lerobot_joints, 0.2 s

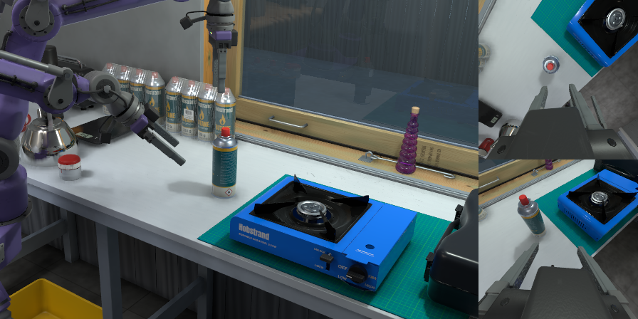R joints -63 19 110 -18 42 24, 296 415 983, 41 57 -71, 73 -67 -12, 80. L joints 51 16 71 7 84 -4, 315 561 1116, 0 0 -100, 73 -68 0, 44. Torso joints 263. Camera 1064 -556 1503, -48 78 -40, 84 53 4
{"right_j1.pos": -63.4, "right_j2.pos": 19.0, "right_j3.pos": 110.2, "right_j4.pos": -18.0, "right_j5.pos": 41.9, "right_j6.pos": 23.7, "right_grip.pos": 100, "left_j1.pos": 51.1, "left_j2.pos": 16.1, "left_j3.pos": 71.0, "left_j4.pos": 7.1, "left_j5.pos": 84.3, "left_j6.pos": -4.4, "left_grip.pos": 55, "t1.pos": 263.2}

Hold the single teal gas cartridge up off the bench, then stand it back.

{"right_j1.pos": -65.0, "right_j2.pos": 25.6, "right_j3.pos": 115.8, "right_j4.pos": -17.9, "right_j5.pos": 37.1, "right_j6.pos": 19.8, "right_grip.pos": 100, "left_j1.pos": 52.0, "left_j2.pos": 18.3, "left_j3.pos": 71.0, "left_j4.pos": 7.2, "left_j5.pos": 84.4, "left_j6.pos": -0.3, "left_grip.pos": 55, "t1.pos": 263.2}
